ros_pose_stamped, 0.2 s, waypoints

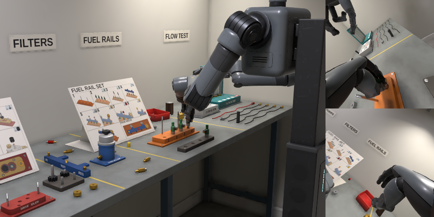R 551 -239 235, 61 14 -78, 76 17 63, 40, tips 17 18 123, 26 75 125, 6 75 125, -13 40 67. L 509 -100 75, 4 -3 -100, -31 95 -4, 9, tips 16 -34 123, 24 -57 124, 6 -61 125, -13 -42 56. Base. Camera -554 1482 544, 60 -77 -21, -79 -61 0
right_pose: {position: {x: 0.5506, y: -0.2395, z: 0.2349}, orientation: {x: 0.591, y: 0.736, z: 0.258, w: 0.207}}
right_gripper: {position: 0.0401}
right_thumb: {thumb_x: 0.0170, thumb_y: 0.0185, thumb_z: 0.1233}
right_index: {index_x: 0.0261, index_y: 0.0753, index_z: 0.1249}
right_middle: {middle_x: 0.0056, middle_y: 0.0748, middle_z: 0.1249}
right_ring: {ring_x: -0.0131, ring_y: 0.0404, ring_z: 0.0669}
left_pose: {position: {x: 0.5092, y: -0.0998, z: 0.0748}, orientation: {x: -0.157, y: 0.987, z: -0.017, w: 0.019}}
left_gripper: {position: 0.0086}
left_thumb: {thumb_x: 0.0163, thumb_y: -0.0340, thumb_z: 0.1227}
left_index: {index_x: 0.0244, index_y: -0.0573, index_z: 0.1242}
left_middle: {middle_x: 0.0056, middle_y: -0.0608, middle_z: 0.1248}
left_ring: {ring_x: -0.0135, ring_y: -0.0420, ring_z: 0.0563}
base: {forward: 0.0000, left: 0.0000, turn_left: 0.000}

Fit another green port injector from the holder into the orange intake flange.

right_pose: {position: {x: 0.5509, y: -0.2397, z: 0.2348}, orientation: {x: 0.591, y: 0.737, z: 0.255, w: 0.206}}
right_gripper: {position: 0.0408}
right_thumb: {thumb_x: 0.0169, thumb_y: 0.0186, thumb_z: 0.1233}
right_index: {index_x: 0.0265, index_y: 0.0763, index_z: 0.1248}
right_ring: {ring_x: -0.0131, ring_y: 0.0404, ring_z: 0.0670}
left_pose: {position: {x: 0.5093, y: -0.1000, z: 0.0644}, orientation: {x: -0.153, y: 0.988, z: -0.012, w: 0.013}}
left_gripper: {position: 0.0000}
left_thumb: {thumb_x: 0.0239, thumb_y: -0.0773, thumb_z: 0.0970}
left_index: {index_x: 0.0225, index_y: -0.0349, index_z: 0.1135}
left_middle: {middle_x: 0.0056, middle_y: -0.0359, middle_z: 0.1111}
left_ring: {ring_x: -0.0134, ring_y: -0.0421, ring_z: 0.0562}
base: {forward: 0.0001, left: 0.0000, turn_left: -0.001}
